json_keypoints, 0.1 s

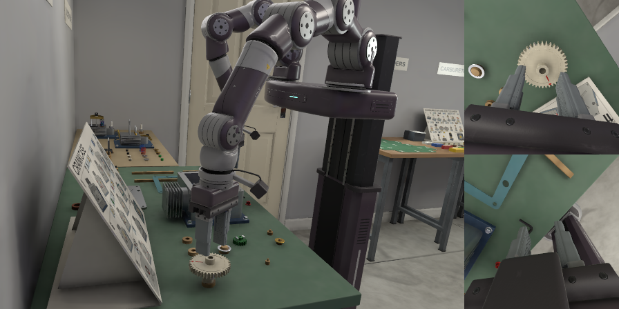R 228 -187 79, -1 0 -100, -68 -74 0, 38. L 486 401 91, 0 0 -100, 81 59 0, 46. Base. Camera 699 1017 426, -35 -91 -23, -94 34 8
{"right": {"points": [229.1, -187.0, 199.0, 247.9, -165.5, 78.9, 208.8, -208.1, 79.1]}, "left": {"points": [486.6, 401.2, 211.1, 512.9, 420.2, 91.0, 459.8, 381.1, 91.2]}, "base": [0.0, 0.0, 0.000]}

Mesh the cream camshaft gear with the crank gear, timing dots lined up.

{"right": {"points": [229.1, -187.4, 198.9, 247.9, -165.8, 78.8, 208.7, -208.3, 78.9]}, "left": {"points": [486.3, 401.1, 209.8, 513.3, 420.8, 90.0, 460.2, 381.7, 89.7]}, "base": [-0.1, -0.1, 0.000]}
